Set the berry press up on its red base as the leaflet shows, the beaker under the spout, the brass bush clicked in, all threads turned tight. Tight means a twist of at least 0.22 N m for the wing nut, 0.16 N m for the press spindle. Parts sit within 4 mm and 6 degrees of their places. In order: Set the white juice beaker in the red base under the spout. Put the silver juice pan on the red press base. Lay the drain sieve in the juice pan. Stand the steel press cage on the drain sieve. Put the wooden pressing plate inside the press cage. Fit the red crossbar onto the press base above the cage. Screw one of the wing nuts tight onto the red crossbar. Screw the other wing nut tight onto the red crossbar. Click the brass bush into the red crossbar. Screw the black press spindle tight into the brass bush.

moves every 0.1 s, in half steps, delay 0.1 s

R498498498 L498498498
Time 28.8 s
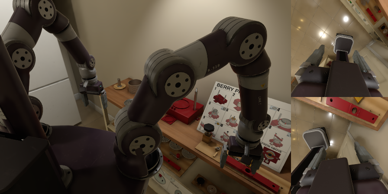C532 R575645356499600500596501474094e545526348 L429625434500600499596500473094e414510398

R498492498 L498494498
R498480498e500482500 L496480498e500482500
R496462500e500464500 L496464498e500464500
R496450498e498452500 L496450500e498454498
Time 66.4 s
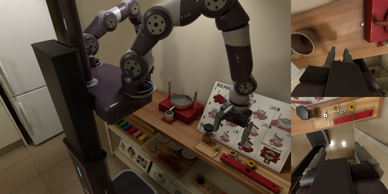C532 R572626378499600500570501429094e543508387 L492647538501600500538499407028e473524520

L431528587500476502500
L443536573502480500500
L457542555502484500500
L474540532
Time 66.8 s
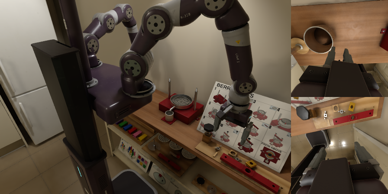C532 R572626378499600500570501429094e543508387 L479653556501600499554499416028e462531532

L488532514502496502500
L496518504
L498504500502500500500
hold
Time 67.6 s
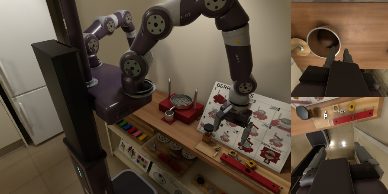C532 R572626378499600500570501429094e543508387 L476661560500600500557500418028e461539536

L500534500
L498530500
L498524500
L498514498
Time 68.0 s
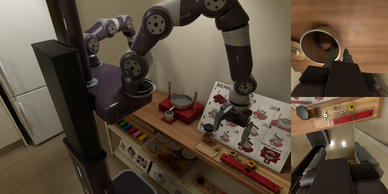C532 R572626378499600500570501429094e543508387 L476668560500600500557500418028e462546537

hold
hold
L498498500
L498498500500500500471
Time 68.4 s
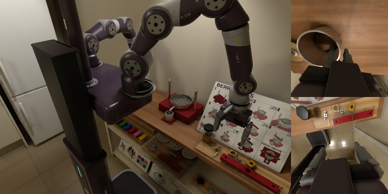C532 R572626378499600500570501429094e543508387 L476670560500600500557500418028e462548537

hold
hold
hold
hold
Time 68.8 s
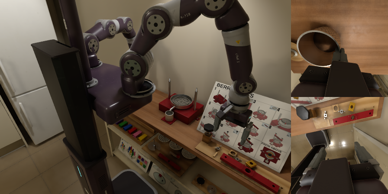C532 R572626378499600500570501429094e543508387 L476670560500600500557500418004e462548537

hold
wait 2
L498484500
L500464498
L508444488
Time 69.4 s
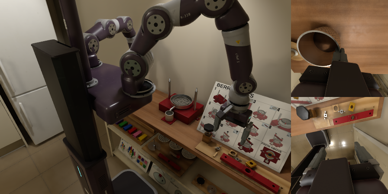C532 R572626379499600500570501429094e543508387 L476668560500600500557500418004e462547537

L518432470
L533434446
L547440425500500500500
L551450411
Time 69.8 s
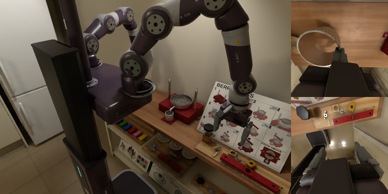C532 R572626378499600500570501429094e543508387 L481655552500600500557500418004e465534531

L553456403
L551460399
L547462399
L545466399
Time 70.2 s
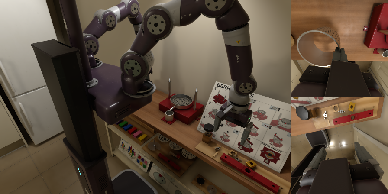C532 R573627378499600500570501429094e543508387 L493646532500600501558501418004e474524518

L547466397
L547468397498502498500
L547470397498506498500
L549470397498518500500
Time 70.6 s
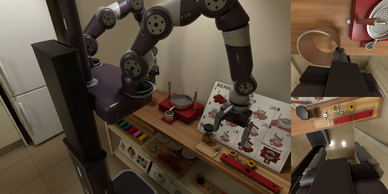C532 R573627378499600500570501429094e543508387 L503639510500600501557500418004e480517501

L551470399500530500500
L559472403500544500500
L567474409498554500500
L581480425498558500500
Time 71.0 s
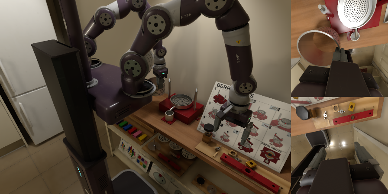C532 R572627378499600500570501429094e543507387 L515634490500600501534501406004e485513485

L593486445498560500500
L602502475500560500500
L600518503500554498500
L578538517500542498500
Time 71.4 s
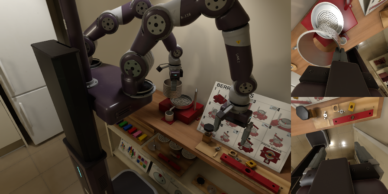C532 R573627378499600500570501429094e543507387 L535633481498600500492500400004e490519476

L550550519500528498500
L522548514502514496500
L506534506
L498518500502502498500
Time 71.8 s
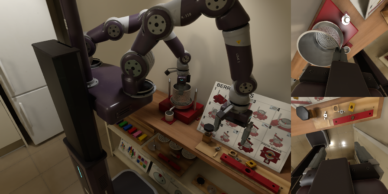C532 R573627379499600500570501429094e542507387 L544643484499600500475499403004e496534478

hold
L498498500
hold
L498498500
L498506500
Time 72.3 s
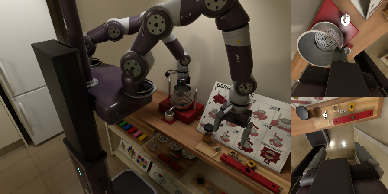C532 R573627378499600500570501429094e543507387 L544645484499600500474500403004e497536478

L498516500
L498518502502500498500
L498514502
L496512500
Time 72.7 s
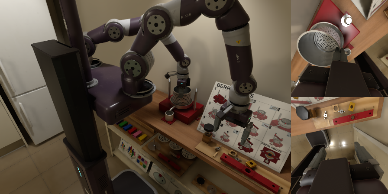C532 R573627378499600500570501429094e543507387 L545648484500600500474500403004e498538478

L496512500
L498512500
L498510500
L496506500
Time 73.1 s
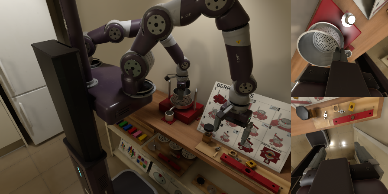C532 R573627378499600500570501429094e543507387 L545651484500600500474500403004e498541478

L496500500
hold
hold
L496500500500500500516
hold
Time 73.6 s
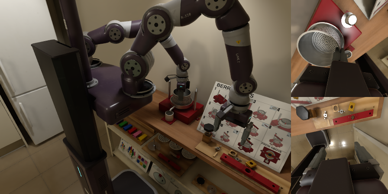C532 R573627378499600500570501429094e543507387 L545652484500600501474501403004e498542478

hold
hold
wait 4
L498482500
L496464500
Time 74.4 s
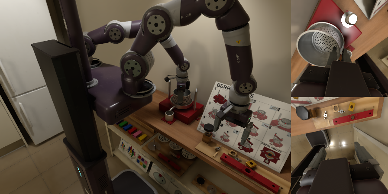C532 R573627378499600500570501429094e543507387 L544652484500600501474501403020e498542478

L494446502500496500500
L488436506500492500500
L472440518498478500500
L451450535498462500509
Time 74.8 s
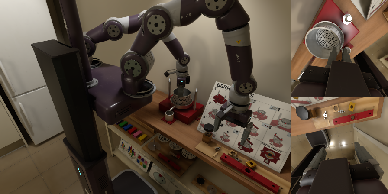C532 R573627378499600500570501429094e543507387 L544642484500600501477501403020e496533478

L429462555500442500500
L413474569500426500509
L405486577498418502500
L403492579498414502506
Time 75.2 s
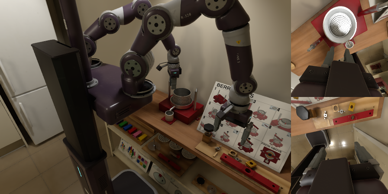C532 R573627378499600500570501429094e543507387 L530634495501600500516500401034e489520485

L405498579500414502500
L407502579500418502505
L407504583500428500500
L405506585502440500505
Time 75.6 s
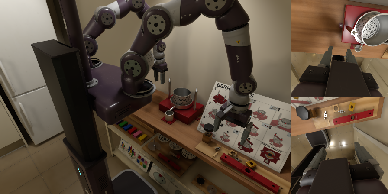C532 R572627378499600500570501429094e543508387 L511633511501600500570499429045e481514498

L407508585502456502500
L409510585500472502504
L409510583500486502500
L407512585502496502500
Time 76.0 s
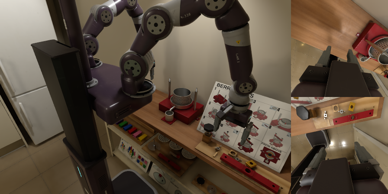C532 R572626378499600500570501429094e543508387 L492635529501600500590499456054e470513511

L409514585
L411516585
L411516587
L411518587
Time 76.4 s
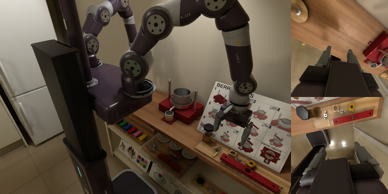C532 R572626378499600500570501429094e543508387 L474638547501600500590499457054e458516525

L411520587
L413520587
L413522587
L413526585
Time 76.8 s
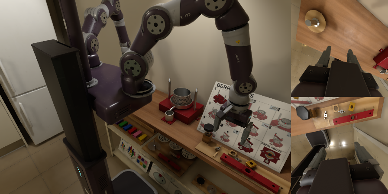C532 R572626378499600500570501429094e543508387 L456642565501600499590499457054e445522536

L415532583
L419536579
L433544565
L451548547
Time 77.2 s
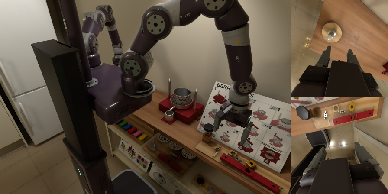C532 R572626379499600500570501429094e543508387 L439649582501600499590499457054e432533544

L472544526
L488534510
L496518502
hold
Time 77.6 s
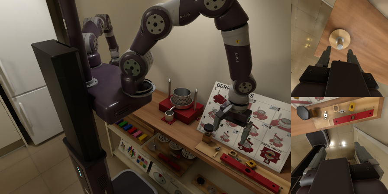C532 R572626379499600500570501429094e543508387 L432658589501600499590499457054e428545547

hold
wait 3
L500500498
hold
hold
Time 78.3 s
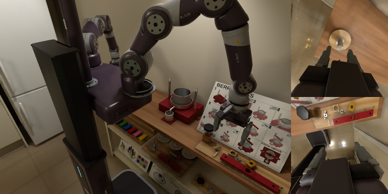C532 R572626379499600500570501429094e543508387 L432659589500600500590500457054e428545547

hold
L500512498
L502524496500500502500
L502532498
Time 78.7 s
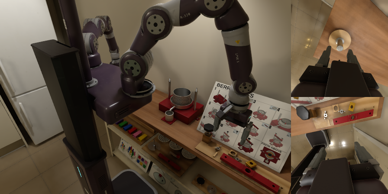C532 R572626378499600500570501429094e543508387 L433661589500600500590500457054e428546548

L502534498
L500532500
L498526498
L498516498
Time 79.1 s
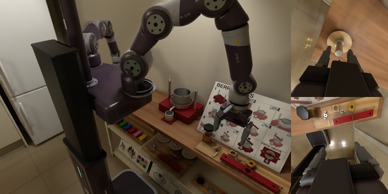C532 R572626379499600500570501429094e543508387 L433668589499600500590500457054e429553548

hold
hold
L498498498500500500460
L498498498
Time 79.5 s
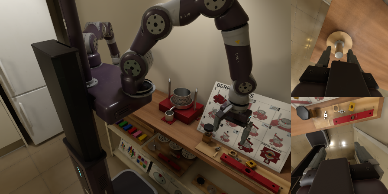C532 R572626379499600500570501429094e543508387 L433669589499600500590501457054e429555548

hold
hold
hold
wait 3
L498482498
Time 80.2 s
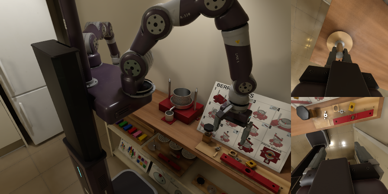C532 R572626379499600500570501429094e543508387 L433669589500600500590500457023e429555548

L500464498
L510442492502502500500
L522428480500508500500
L541420465500512500500
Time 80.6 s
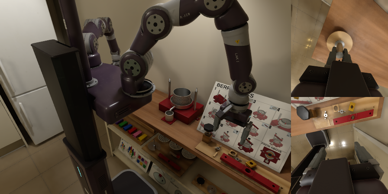C532 R572626379499600500570501429094e543508387 L434661588499600501590501456023e430548548

L561424451498516500500
L573430441498520500500
L575438437498522500500
L575442437498522498500
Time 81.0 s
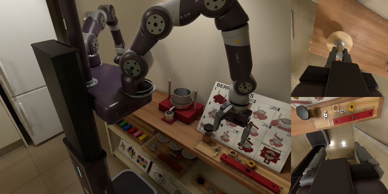C532 R572626379499600500570501429094e543508387 L447646578499600501584501445023e437531542

L577446435498522498500
L579448435498524500500
L579448433498526500500
Re498500500 L579450433498526498500e547452453
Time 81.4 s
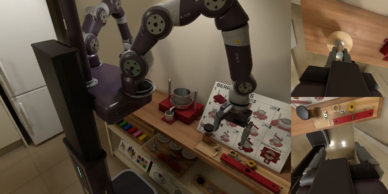C532 R572626378499600500570501429094e543508387 L464635564499600501573501432023e448519532

L579452431498526498500
L579454431498528500500
L579454431498528500500
L579454431498528498500
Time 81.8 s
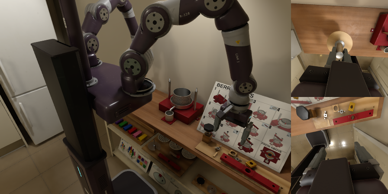C532 R572627378499600500570501429094e543508387 L481625550499600501558501419023e458509521

L581456431498528498500
L581460431498528500500
L581460431500528500500
L581464429500528498500
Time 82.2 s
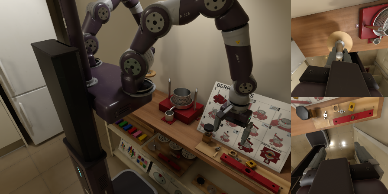C532 R573626378499600500570501429094e542508387 L498616535498600500541501409023e465504509

L583466429498526498500
L585468429498526498500
L585474429498526498500
L585480427498526498500
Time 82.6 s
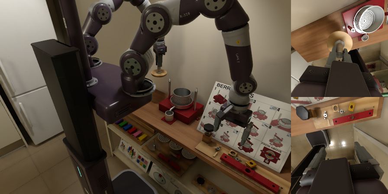C532 R573627378499600500570501429094e542508387 L516610521499600500522501403023e472503498

L587486429500524498500
L589498431500522498500
L587514433498522500500
L581536441498520498500
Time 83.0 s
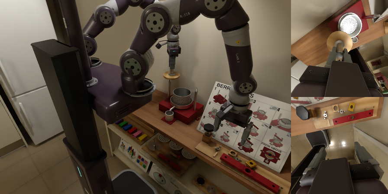C532 R573627378499600500570501429094e542508387 L535609506498600500506501400023e481508490

L571558451500518498500
L550570469500516498500
L526572484500512498500
L510558494
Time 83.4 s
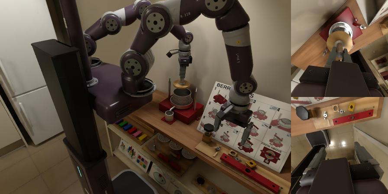C532 R573627378499600500570501429094e542508387 L548621497498600500493500400023e492523485

L500538498
L498518500
hold
hold
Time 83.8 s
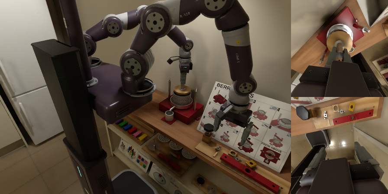C532 R572626378499600500570501429094e542507387 L549629497498600500492500400023e494530485

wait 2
L496496500
L494496502
hold
L496496500
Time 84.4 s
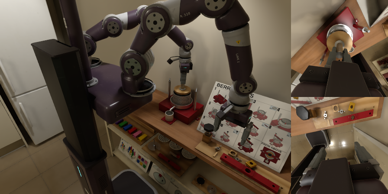C532 R573627378499600500570501429094e542508387 L548629497498600500492500400023e494530485

hold
hold
L496504500500500496500
L494510500
L492512498500500496500
